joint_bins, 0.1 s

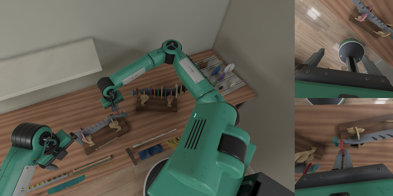R joints 101 25 -98 100 -81 85 -86, 563 -53 225, 0 0 -100, 35 94 0, 5. L joints 118 55 -92 115 -66 102 -118, 477 254 380, -1 0 -100, 0 -100 0, 110. Torso joints 633. Base. Camera 122 159 994, 37 -41 -83, -78 -62 -4

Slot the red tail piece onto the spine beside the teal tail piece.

126 128 127 128 126 127 128 0 128 128 128 128 128 128 128 255 128 128 128 128
